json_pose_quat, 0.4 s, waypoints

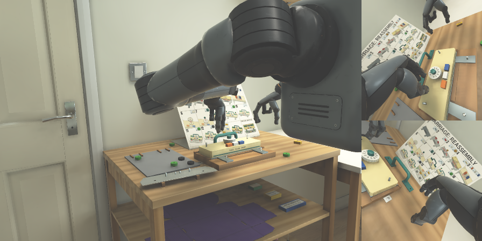R 649 -364 115, -1 0 -100, 93 38 -1, 69, tips 17 4 124, 27 89 124, 6 89 125, -13 40 67. L 626 -87 124, 2 0 -100, -71 70 -1, 23, tips 17 -27 124, 25 -66 125, 6 -66 124, -13 -40 67. Base. Camera -252 546 356, 87 -46 -18, -47 -88 -4
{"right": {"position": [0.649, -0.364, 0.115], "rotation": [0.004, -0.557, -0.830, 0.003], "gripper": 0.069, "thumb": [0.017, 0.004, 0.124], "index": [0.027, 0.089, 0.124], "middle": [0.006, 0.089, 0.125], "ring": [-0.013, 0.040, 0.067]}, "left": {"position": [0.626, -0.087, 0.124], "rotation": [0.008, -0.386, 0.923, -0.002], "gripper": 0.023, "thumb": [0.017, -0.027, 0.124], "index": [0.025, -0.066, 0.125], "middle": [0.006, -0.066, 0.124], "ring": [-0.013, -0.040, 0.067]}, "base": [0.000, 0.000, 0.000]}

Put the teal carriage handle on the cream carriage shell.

{"right": {"position": [0.692, -0.271, 0.108], "rotation": [-0.002, -0.641, -0.767, 0.002], "gripper": 0.038, "thumb": [0.017, 0.021, 0.124], "index": [0.027, 0.076, 0.125], "middle": [0.006, 0.076, 0.125]}, "left": {"position": [0.622, 0.008, 0.123], "rotation": [0.005, -0.427, 0.904, -0.001], "index": [0.026, -0.066, 0.125], "middle": [0.006, -0.065, 0.124], "ring": [-0.013, -0.040, 0.066]}}
